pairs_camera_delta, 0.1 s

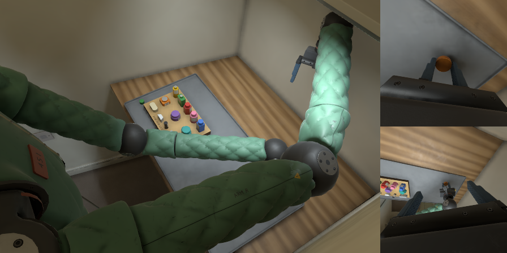R 419 -147 973, -10 75 65, 85 40 -33, 110. L 291 204 1118, 1 57 82, 74 54 -39, 37. Camera 1085, -1 -57 -82

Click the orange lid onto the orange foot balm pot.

R: position x=+0 y=+0 z=+0 rotation rx=-0.1 ry=+0.1 rz=+0.0 | L: position x=-28 y=-38 z=-8 rotation rx=-0.1 ry=+0.0 rz=+0.0 grip=-10
